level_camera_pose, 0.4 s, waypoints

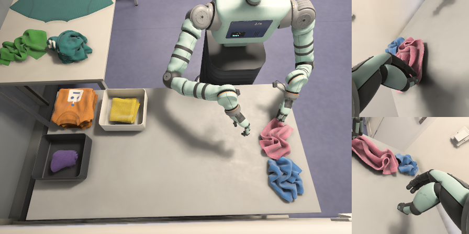R 264 916 366, 6 100 -8, 66 -10 -75, 36, tips 13 15 104, 18 64 105, 3 64 105. L 488 998 460, -3 99 -10, 21 10 97, 0, tips 15 -37 102, 18 -49 104, 3 -48 103. Base. Camera 1797, -3 91 42, 100 3 0
R566729341506600492566490425036t500500500i500500500m500500500 L622750365497599490521510597000t500500500i500500500m500500500 B500500500

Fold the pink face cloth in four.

R573732341507599490560488421035t500499500 L625748367496599487527514595000t500492497i499509497
